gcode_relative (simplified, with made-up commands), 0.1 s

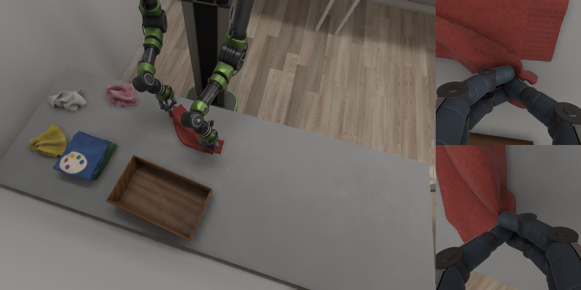R 373 -111 857, 10 -1 -99, 55 -83 6, 0, tips 0 -4 144, 12 -1 144, -12 3 147. L 543 158 857, 9 0 -100, 4 100 0, 0, tips 0 5 144, 12 -3 147, -12 -4 146. Base. Camera 870 273 1835, -33 -7 -94, -23 97 1

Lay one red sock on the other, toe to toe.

T1 G91 G1 X-4.3 Y2.5 Z-4.4 A-0.3 B1.1 C0.0 S0.0
T2 G91 G1 X-4.0 Y2.5 Z-4.1 A0.0 B0.5 C-0.3 S0.0
